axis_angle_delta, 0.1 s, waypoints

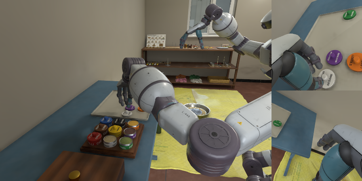R 591 -364 1117, 0 0 -100, 100 0 0, 119, tips 21 -14 152, 30 130 154, 6 130 155. L 836 207 875, -1 0 -100, -84 54 1, 19, tips 21 -38 153, 34 -78 154, 8 -78 154. Base. Camera 439 960 1265, 39 -85 -35, -91 -40 -2

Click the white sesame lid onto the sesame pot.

right position: 0.0 0.1 0.1; rotation: 0.52 -0.83 -0.18 0.1
left position: 0.2 -0.4 -1.2; rotation: -0.26 -0.92 0.30 0.5; gripper: 2.0; thumb: 0.0 0.0 0.0; index: 0.0 0.0 0.0; middle: 0.0 0.0 0.0
base: 0.0 0.0 0.0
